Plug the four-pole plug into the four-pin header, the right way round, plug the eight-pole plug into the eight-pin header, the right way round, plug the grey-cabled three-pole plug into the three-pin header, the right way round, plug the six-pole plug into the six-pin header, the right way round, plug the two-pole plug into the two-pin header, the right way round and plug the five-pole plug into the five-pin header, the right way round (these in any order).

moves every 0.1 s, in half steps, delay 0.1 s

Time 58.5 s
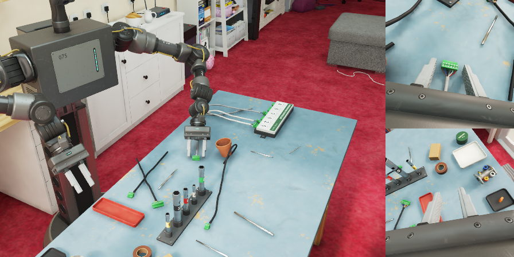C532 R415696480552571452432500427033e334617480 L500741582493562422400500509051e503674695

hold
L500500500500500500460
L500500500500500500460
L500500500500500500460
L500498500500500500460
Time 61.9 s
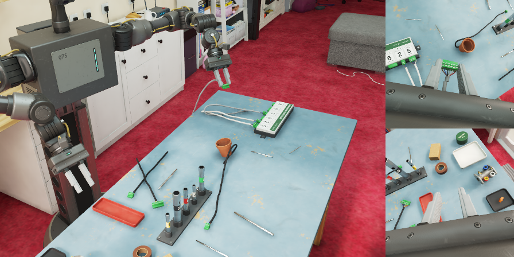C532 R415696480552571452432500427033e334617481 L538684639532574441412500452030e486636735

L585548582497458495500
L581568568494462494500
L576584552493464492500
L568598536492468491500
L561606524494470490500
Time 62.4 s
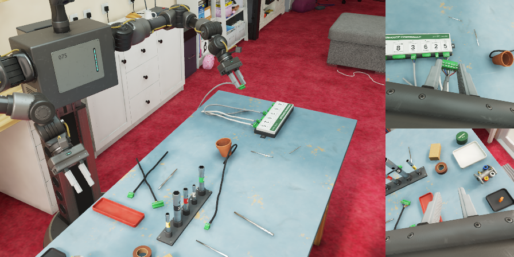C532 R415696480552571452432500427033e334617481 L558699657552570452432500427030e484637737

L555610518493472488500
L552612513491474489500
L546610510492478491500
L539606502494484494500e542552446
L529588494498490497500
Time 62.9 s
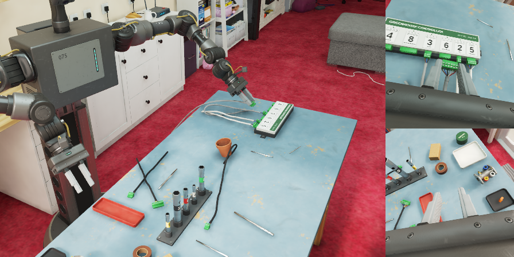C532 R415696480552571452432500427033e334617480 L571725661567563461449500414030e492647728

L523562488
L520536486
L521512485
L513502487
hold
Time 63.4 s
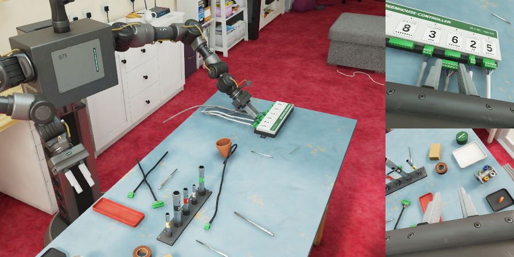C532 R415696480552571452432500427033e334617480 L577736659569562462452500412030e497652721

hold
hold
hold
hold
hold
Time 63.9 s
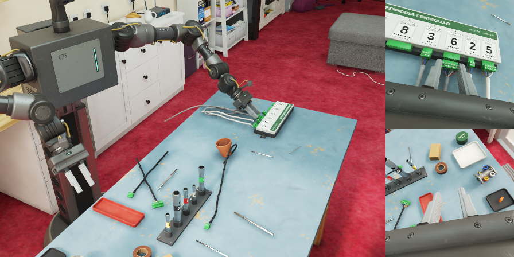C532 R415696480552571452432500427033e334617480 L577736658569562462452500412030e497652721

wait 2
L503500498
L505500497
L507500496
L507500496
L507500496
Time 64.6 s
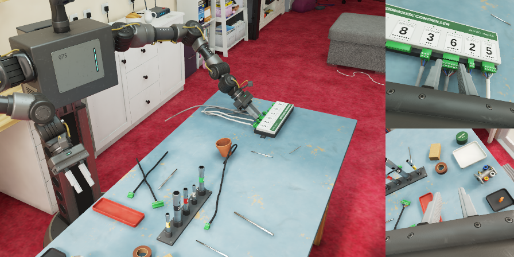C532 R415696480552571452432500427033e334617480 L578736658569562462452500412030e497653720

L509500495
L510500494499500498500
L515500493498500497500
L516502492
L518502491498500497500
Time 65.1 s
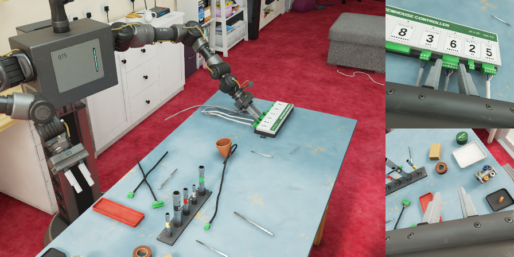C532 R415696480552571452432500427033e334617480 L578736657569562462451500413030e498653720

L518502491
hold
hold
L510500497
L503498501498498497510
L503498501498500497507
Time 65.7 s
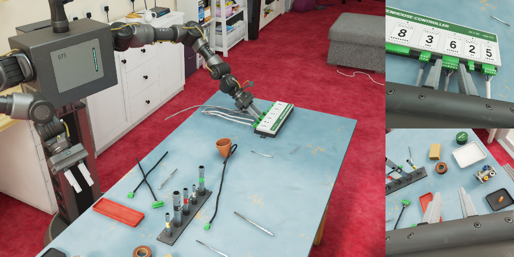C532 R415696480552571452432500427033e334617480 L579736657569562462451500413030e497653720

L502498499
hold
L497500502
R501500502 L491504508
L484510512500498500500
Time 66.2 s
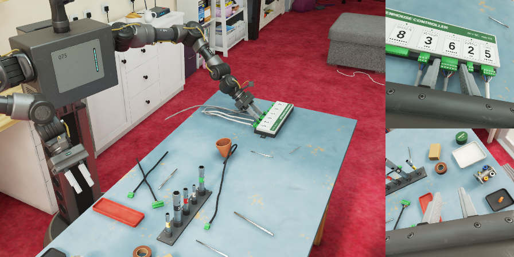C532 R415696480552571452432500427033e334617481 L579736657569560461451500413037e497653720

L481512511
R497498499 L485508507500500500500
L489506502
R499500498 L494504501
hold
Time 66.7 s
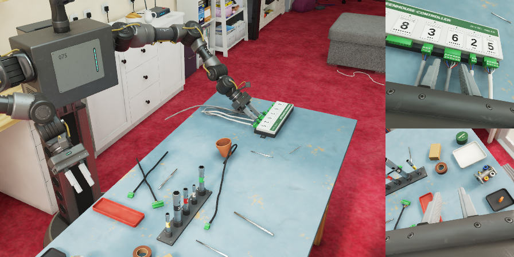C532 R415696480552571452432500427033e334617481 L575738659570560461452500413037e496653721

hold
hold
L500498500500500500485
hold
hold
hold
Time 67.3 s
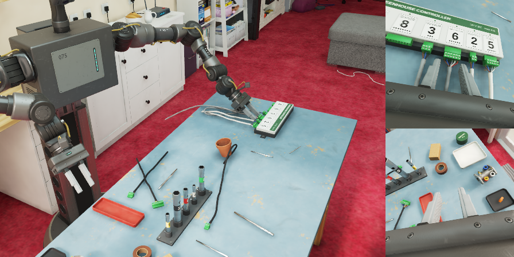C532 R415696480552571452432500427033e334617480 L575738659570561461451500413024e496653722

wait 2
L501500497
L504500495
L510500494
L515500491
L522502487
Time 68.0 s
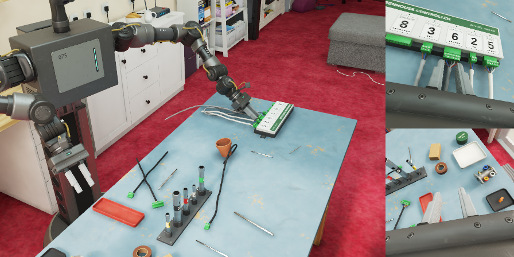C532 R415696480552571452432500427033e334617480 L576738659569561462451500413023e497654721

L530502484
L534504482
R505502497 L539504479
L539504479
hold
